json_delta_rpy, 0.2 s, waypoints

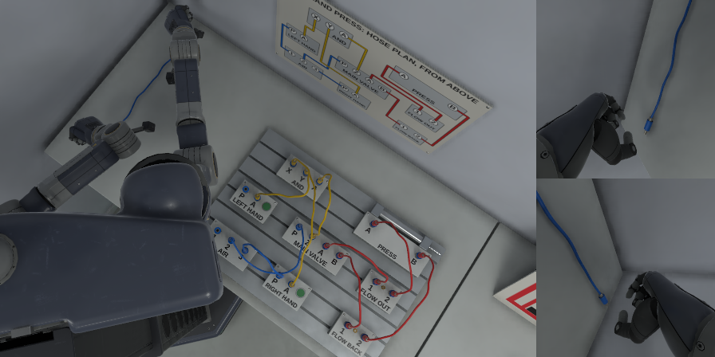R 668 -269 37, 44 -51 -74, 76 65 0, 13, tips 17 27 106, 18 67 108, 6 43 74, -10 40 66, -21 39 60. L 377 64 36, -20 49 -85, -93 -38 0, 13, tips 17 -27 106, 17 -67 108, 6 -43 74, -10 -40 66, -21 -39 59. Base. Camera -54 -332 1237, 20 -4 -98, -21 -98 0

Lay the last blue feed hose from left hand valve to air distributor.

{"right": {"position": {"x": 0.3, "y": 1.5, "z": -9.9}, "rotation": {"roll": -0.5, "pitch": 0.2, "yaw": -0.5}, "thumb": {"thumb_x": 0.2, "thumb_y": 0.0, "thumb_z": 0.0}, "index": {"index_x": 0.0, "index_y": -0.1, "index_z": 0.0}, "middle": {"middle_x": 0.0, "middle_y": 0.0, "middle_z": 0.1}, "ring": {"ring_x": 0.0, "ring_y": -0.1, "ring_z": 0.0}, "little": {"little_x": 0.7, "little_y": 0.1, "little_z": -0.6}}, "left": {"position": {"x": 0.7, "y": -1.5, "z": -9.5}, "rotation": {"roll": 0.0, "pitch": 0.1, "yaw": -0.5}, "grip": 0.14, "thumb": {"thumb_x": -0.1, "thumb_y": 0.0, "thumb_z": 0.0}, "index": {"index_x": 0.0, "index_y": 0.1, "index_z": -0.1}, "middle": {"middle_x": 0.0, "middle_y": -0.7, "middle_z": -0.5}, "ring": {"ring_x": -0.1, "ring_y": -0.3, "ring_z": -0.5}, "little": {"little_x": 0.3, "little_y": 0.0, "little_z": 0.0}}}
